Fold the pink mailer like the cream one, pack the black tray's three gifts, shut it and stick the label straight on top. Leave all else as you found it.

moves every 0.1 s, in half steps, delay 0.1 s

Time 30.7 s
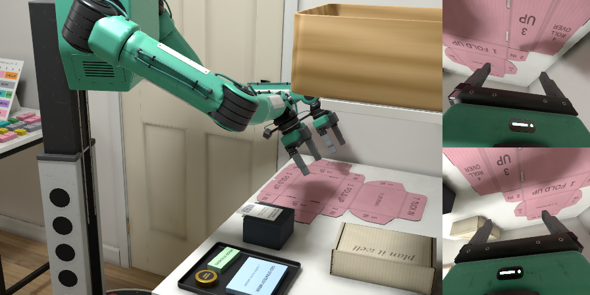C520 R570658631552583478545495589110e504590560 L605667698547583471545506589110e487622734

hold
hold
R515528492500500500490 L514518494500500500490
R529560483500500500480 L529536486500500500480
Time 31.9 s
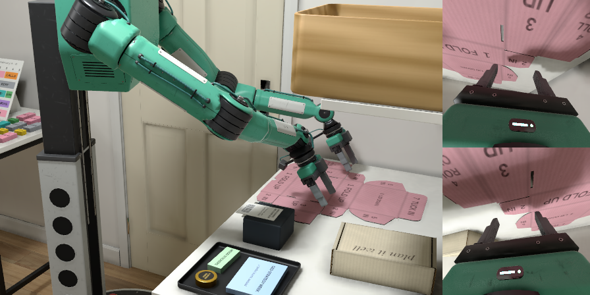C520 R583682624551583478545495589081e501599569 L616682692548583471545505589080e499617720

hold
R499502499 L499500499
R496518502 L497518500
R493536504 L494534503
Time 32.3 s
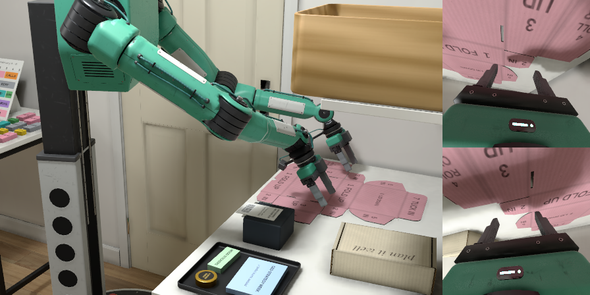C520 R583682624552583478545495589081e501599569 L616683692548583471545505589080e499617720

R493536504 L494534503
R489526503 L490524502
R465512503e494506495 L465512503
R439500504e493506472 L436502504
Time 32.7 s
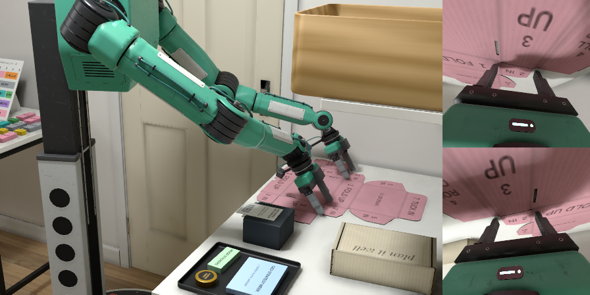C520 R580690625552583478546495589081e499602573 L615690692548583471545505589080e500617718

R422496504e489512462 L418498506
R415498506e485516464 L414498504
R417500504e485514469 L417498504
R419500504e484514474 L419500504
